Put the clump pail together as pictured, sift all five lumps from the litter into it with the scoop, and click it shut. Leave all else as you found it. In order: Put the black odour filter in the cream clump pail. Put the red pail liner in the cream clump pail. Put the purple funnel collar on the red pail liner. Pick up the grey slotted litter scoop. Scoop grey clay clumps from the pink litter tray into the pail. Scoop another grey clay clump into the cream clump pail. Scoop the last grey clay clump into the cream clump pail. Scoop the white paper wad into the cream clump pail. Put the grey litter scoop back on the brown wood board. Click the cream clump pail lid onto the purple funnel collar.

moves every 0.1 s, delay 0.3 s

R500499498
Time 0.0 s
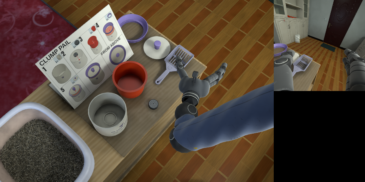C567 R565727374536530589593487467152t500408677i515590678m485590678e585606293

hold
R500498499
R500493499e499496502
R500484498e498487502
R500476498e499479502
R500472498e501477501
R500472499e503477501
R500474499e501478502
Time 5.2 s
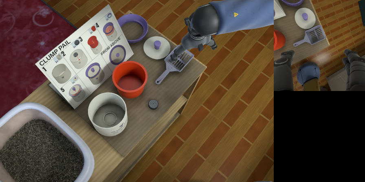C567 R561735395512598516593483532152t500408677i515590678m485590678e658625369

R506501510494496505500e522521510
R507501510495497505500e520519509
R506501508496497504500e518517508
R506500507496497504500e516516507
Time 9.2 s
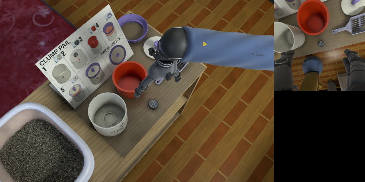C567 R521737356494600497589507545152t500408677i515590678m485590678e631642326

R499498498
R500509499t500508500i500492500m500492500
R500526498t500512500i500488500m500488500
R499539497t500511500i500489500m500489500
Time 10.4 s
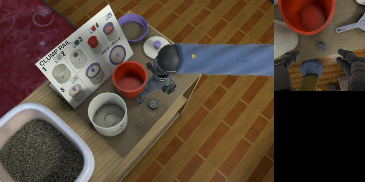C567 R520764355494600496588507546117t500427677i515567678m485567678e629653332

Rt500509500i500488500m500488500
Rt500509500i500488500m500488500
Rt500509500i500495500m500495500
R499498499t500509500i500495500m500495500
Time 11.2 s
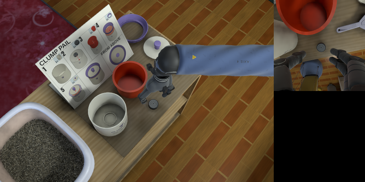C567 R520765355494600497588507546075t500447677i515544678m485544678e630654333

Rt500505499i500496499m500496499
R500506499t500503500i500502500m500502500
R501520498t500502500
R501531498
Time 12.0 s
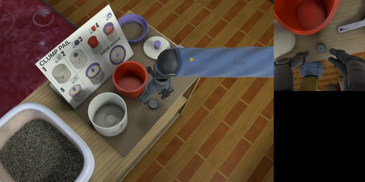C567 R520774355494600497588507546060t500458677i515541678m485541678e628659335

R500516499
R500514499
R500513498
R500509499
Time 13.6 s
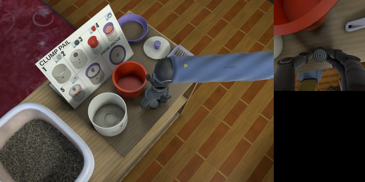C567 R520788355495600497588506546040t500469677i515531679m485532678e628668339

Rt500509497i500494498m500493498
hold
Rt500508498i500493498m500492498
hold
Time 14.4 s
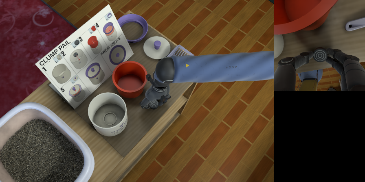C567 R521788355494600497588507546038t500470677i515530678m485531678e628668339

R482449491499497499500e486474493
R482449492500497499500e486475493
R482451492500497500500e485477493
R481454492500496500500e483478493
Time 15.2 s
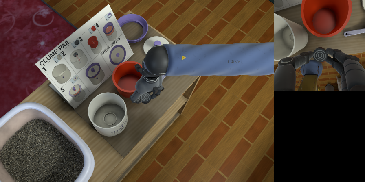C567 R507752350494600497584507554038t500470677i515530678m485531678e618648333

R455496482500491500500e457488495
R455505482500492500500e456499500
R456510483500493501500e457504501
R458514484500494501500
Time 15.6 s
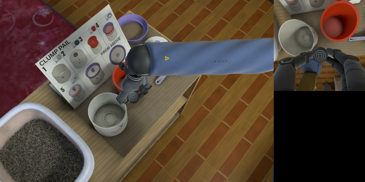C567 R494744346495600496579507560038t500470677i515530678m485531678e606639329

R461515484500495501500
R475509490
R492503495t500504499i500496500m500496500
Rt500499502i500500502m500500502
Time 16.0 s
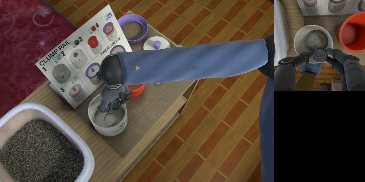C567 R475749340496600495572507569035t500471676i515528678m485530678e587639329

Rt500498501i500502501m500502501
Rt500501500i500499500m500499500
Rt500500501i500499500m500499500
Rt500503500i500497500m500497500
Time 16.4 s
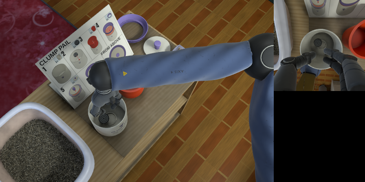C567 R469751337495600495571507570023t500478675i515523678m485523678e581640329

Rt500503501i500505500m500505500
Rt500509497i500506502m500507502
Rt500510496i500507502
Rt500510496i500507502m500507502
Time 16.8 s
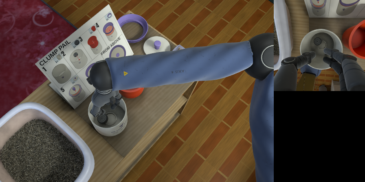C567 R469751337495600495571507570021t500478676i515522678m485522678e581640329

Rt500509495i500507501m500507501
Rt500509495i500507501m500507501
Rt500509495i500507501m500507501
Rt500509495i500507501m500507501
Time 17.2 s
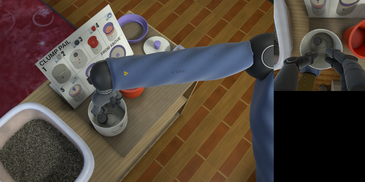C567 R469751337495600495571507570019t500488673i515529680m485530679e581640329

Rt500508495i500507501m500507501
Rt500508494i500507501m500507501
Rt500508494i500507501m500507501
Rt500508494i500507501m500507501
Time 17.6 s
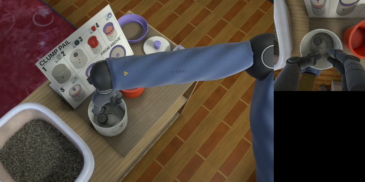C567 R469751337495600495571507570017t500498667i515537681m485538681e581640329

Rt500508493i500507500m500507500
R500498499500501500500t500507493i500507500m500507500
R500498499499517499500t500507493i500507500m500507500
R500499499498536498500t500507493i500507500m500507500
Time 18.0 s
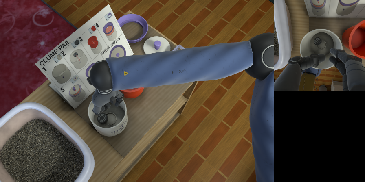C567 R469751337495600495571507570015t500508660i515545682m485546682e581640329

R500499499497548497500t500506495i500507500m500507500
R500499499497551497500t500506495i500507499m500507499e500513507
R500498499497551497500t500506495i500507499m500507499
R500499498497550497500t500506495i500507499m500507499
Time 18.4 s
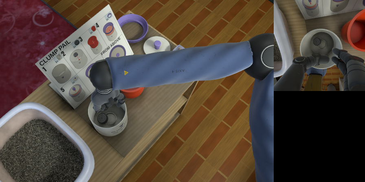C567 R469751337495600495590507542014t500518650i515554682m485555682e582644331

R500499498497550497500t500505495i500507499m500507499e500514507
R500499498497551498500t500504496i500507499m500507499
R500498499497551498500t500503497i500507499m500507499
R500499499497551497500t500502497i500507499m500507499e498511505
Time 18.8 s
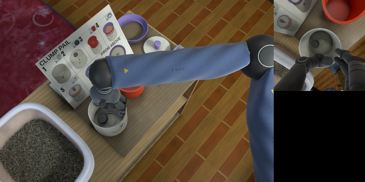C567 R469751337495600495598504479015t500524645i515561681m485562681e582647333

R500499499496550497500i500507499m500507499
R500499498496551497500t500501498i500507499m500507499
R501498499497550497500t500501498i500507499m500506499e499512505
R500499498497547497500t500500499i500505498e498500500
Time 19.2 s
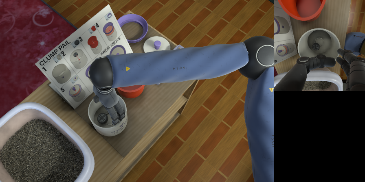C567 R469751337495600495550498413019t500529641i515570680m485571680e582653336

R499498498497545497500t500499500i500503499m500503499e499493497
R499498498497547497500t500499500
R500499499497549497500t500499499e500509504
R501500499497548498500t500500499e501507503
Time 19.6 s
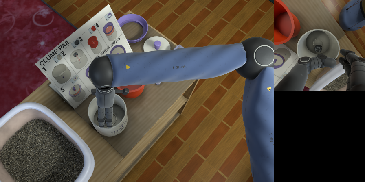C567 R469751337495600494482494402025t500529639i515577679m485577679e582654336

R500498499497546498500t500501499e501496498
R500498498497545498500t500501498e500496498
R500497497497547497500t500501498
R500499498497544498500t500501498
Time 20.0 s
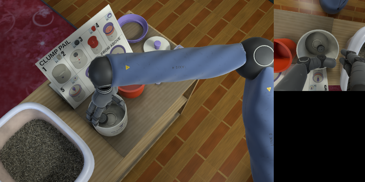C567 R469752338495600495423492437027t500529638i515578678m485579678e583654336

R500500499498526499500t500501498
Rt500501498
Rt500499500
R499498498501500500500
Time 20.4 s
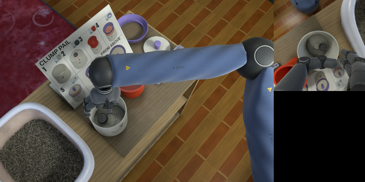C567 R469751337494600495400494495026t500530636i515578678m485579678e583657337

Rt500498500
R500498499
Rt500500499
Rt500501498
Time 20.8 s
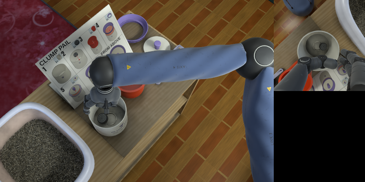C567 R469751337494600495400494497027t500529635i515578678m485579678e583656337

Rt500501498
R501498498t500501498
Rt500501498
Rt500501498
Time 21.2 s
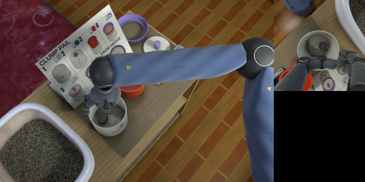C567 R469751337494600495400494497027t500529634i515578678m485579678e583656337

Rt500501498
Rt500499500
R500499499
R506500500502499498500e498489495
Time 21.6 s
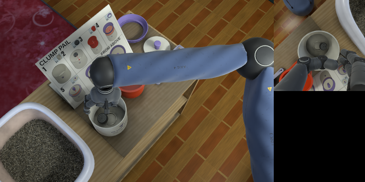C567 R469751337494600495400494497026t500530631i515578678m485579678e583656337

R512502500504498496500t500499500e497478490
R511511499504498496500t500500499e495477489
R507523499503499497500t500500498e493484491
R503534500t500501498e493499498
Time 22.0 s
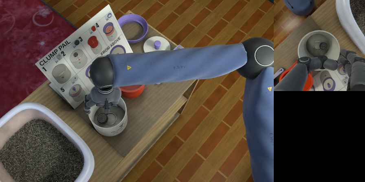C567 R470752338495600496400495497026t500529631i515578678m485579678e583655337

R500538500t500501498e494514506
R500540500t500501498e495522510
R499539499t500501498e495523510
R498533498t500501498e495522509
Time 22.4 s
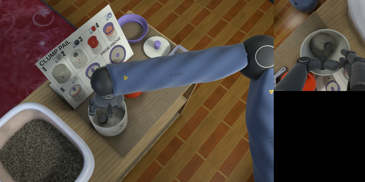C567 R474763338500600500400500495026t500530629i515578678m485579678e580649334

R497526498t500499500e495518507
R497518498e495514505
R497513498m500503499e495510503
R497509499t500499499i500502499m500504498e496507502
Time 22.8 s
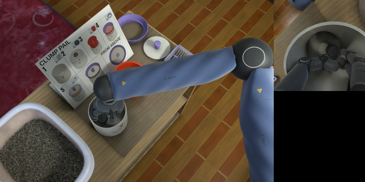C567 R473777338500600500400500495025t500531627i515578678m485578679e578656336

R497508499i500504498
R498504499t500500498
Rt500501498i500506498m500507498
R498501498t500501498
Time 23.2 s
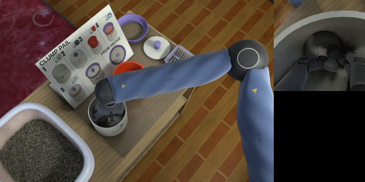C567 R473784338500600500400500495024t500529627i515576679m485576679e577659338

hold
hold
R500497499
R502495499500500497500
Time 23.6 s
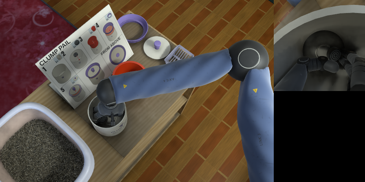C567 R473785338498600500400498495025t500530625i515578678m485578678e578661338

R502494499500500496500t500499500i500499501m500500501
R502495498m500498501
R503496498501500498500m500497502
R504497499501500498500t500500499i500498501m500498501
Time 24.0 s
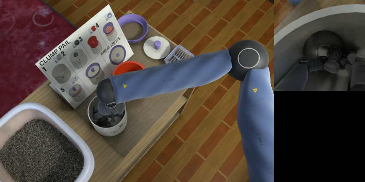C567 R473785338499600500400499495027t500530624i515581677m485580677e577660338

Ri500499500m500499500
Rt500500498m500500499
R499499499500500500500t500500498i500498500m500502499
R497498499500500501500m500502499
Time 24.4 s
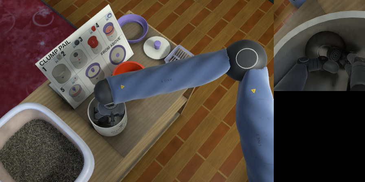C567 R475784338503600500400503495027t500529624i515579678m485579679e576659337

R497499498500500502500t500501499m500501500
R498500498500500502500t500501499i500501500m500499500
R499502499500500502500t500499499i500501500
R499503499t500498500
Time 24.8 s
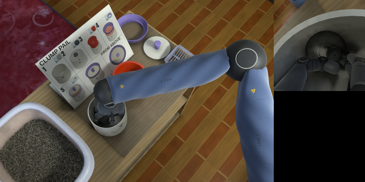C567 R474784338502600500400502495027t500529622i515578678m485580678e576659337

R500503499
Rt500499499
hold
Rt500500498
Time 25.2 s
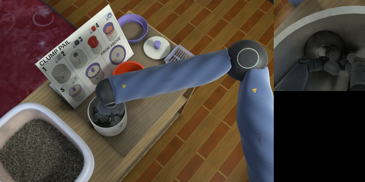C567 R474785338500600500400500495027t500529621i515578678m485579678e577660338

Rt500501499i500497500m500496501
Rt500501500i500493502m500493502
Rt500501501
Rt500501501i500493501m500493501
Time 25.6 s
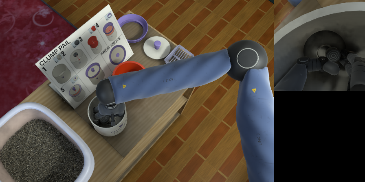C567 R474785338500600500400500495028t500528619i515578678m485579678e577661338

Rt500501502i500493501m500493501
Rt500501501i500493501m500493501
Rt500499500i500493501m500493501
Rt500498501i500493501m500493501
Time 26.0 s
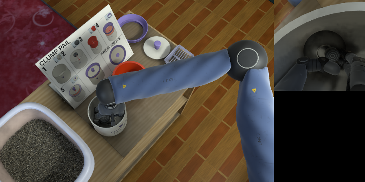C567 R474785338500600500400500495020t500529620i515572680m485572680e577661338

Rt500498500
Rt500499499i500496500m500496500
Ri500497500m500497500
Rt500500498
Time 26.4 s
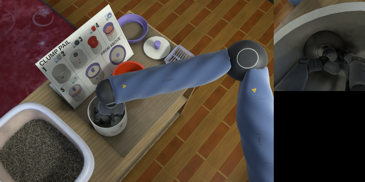C567 R474785338500600500400500495012t500529621i515564681m485564681e577661338

Rt500501499i500498500m500498500
Rm500498500
Rt500501501
Rt500501501i500498499m500498499
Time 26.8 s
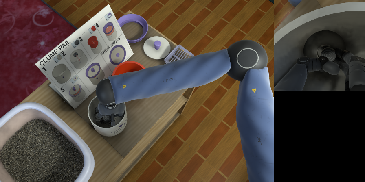C567 R474785338500600500400500495009t500528620i515560681m485560681e577661338

hold
Rt500499499m500498499
Rt500498500i500498499m500498499
Ri500497499m500497499
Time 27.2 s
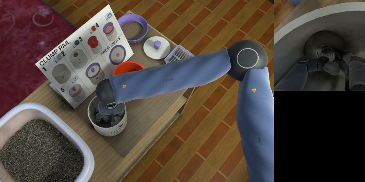C567 R474785338500600500400500495007t500529620i515559681m485558681e577661338

Rt500499499
R500498498500500499500t500500498i500497499m500497499
R501497498500500498500i500497499m500497499
R502497499500500497500t500501500
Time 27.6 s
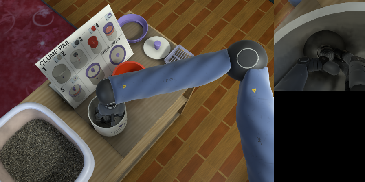C567 R474785338500600500400500495004t500528620i515555679m485555679e577661338

R503497499500500497500t500501501i500498500m500498500
R504497499501500497500t500501502
R503497499501500497500t500501502i500498500
Ri500496499m500497499
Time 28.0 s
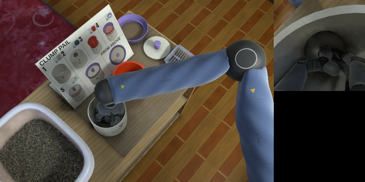C567 R474785338503600500400502495001t500529619i515552678m485552678e575660338

Rt500499499m500496499
R500500499500500500500t500499500i500494500m500495500
Ri500494500m500494500
Rt500499499
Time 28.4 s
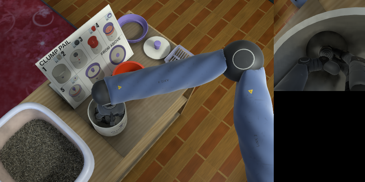C567 R475784338505600500400505495000t500530621i515553678m485552678e574659337

Rt500500499i500494500
hold
hold
R499497499
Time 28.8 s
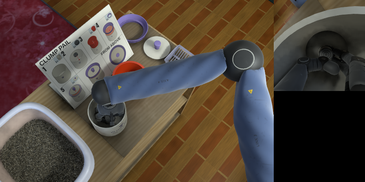C567 R475784338505600500400505495000t500529620i515551678m485551678e574659337

R497492498500500500500
R494480498500500502500t500501502i500501500m500501500e502492497
R493469498500500504500t500501501e508487496
R494461498500500504500t500500499e510484495
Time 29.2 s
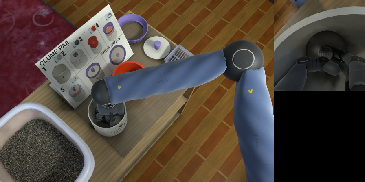C567 R474784338505600500400505495000t500529619i515549678m485549678e574659337

R495459498t500499500i500501500e508484494
R497458498t500499500e504483493
R498457499500500500500t500499499e503482492
R498456498e502476488
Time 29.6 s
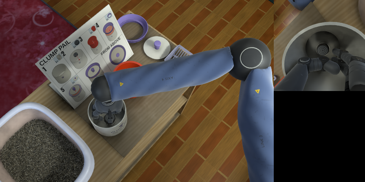C567 R472773338500600500400500495000t500529620i515551678m485550678e577653335

R499460498t500500499e499468482
R499474498t500501500e498476486
Rt500501501e498491494
R500499500t500501502
